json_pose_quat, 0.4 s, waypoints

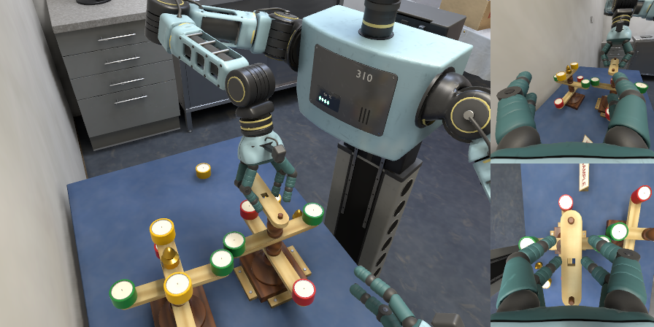R 366 19 264, 11 35 -93, 95 -30 0, 44, tips 18 -30 131, 19 30 131, -19 21 131, -19 -24 132. L 498 279 331, 16 -99 -7, -98 -15 -13, 112, tips 19 66 131, 19 -66 131, -19 -66 131, -19 66 131. Base. Camera 760 390 808, -51 -57 -65, -74 68 -1
{"right": {"position": [0.366, 0.019, 0.264], "rotation": [0.110, -0.792, -0.581, -0.151], "gripper": 0.044, "thumb": [0.018, -0.030, 0.131], "index": [0.019, 0.030, 0.131], "middle": [-0.019, 0.021, 0.131], "ring": [-0.019, -0.024, 0.132]}, "left": {"position": [0.498, 0.279, 0.331], "rotation": [0.408, 0.523, -0.511, 0.547], "gripper": 0.112, "thumb": [0.019, 0.066, 0.131], "index": [0.019, -0.066, 0.131], "middle": [-0.019, -0.066, 0.131], "ring": [-0.019, 0.066, 0.131]}, "base": [0.000, 0.000, 0.000]}

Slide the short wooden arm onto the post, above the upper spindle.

{"right": {"position": [0.353, 0.043, 0.260], "rotation": [0.110, -0.794, -0.578, -0.155], "gripper": 0.045, "index": [0.019, 0.031, 0.131], "middle": [-0.019, 0.003, 0.125], "ring": [-0.019, -0.006, 0.126]}, "left": {"rotation": [0.407, 0.523, -0.511, 0.547]}}
